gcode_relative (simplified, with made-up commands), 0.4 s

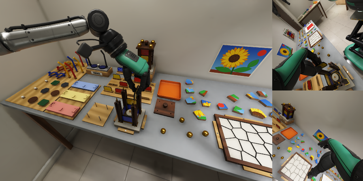R 408 -364 418, 1 0 -100, 100 -1 1, 96, tips 15 -12 123, 21 106 124, 4 106 125, -13 107 122, -28 104 102. L 441 59 203, 1 0 -100, 14 99 0, 0, tips 15 -39 124, 24 -53 125, 7 -54 125, -10 -42 56, -22 -41 51. Base. Head 9 33. Camera 161 13 462, 72 13 -68, 15 -99 -3

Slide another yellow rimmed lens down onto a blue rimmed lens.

T2 G91 G1 X0.3 Y-0.3 Z-13.1 A0.0 B0.0 C1.2 S0.0
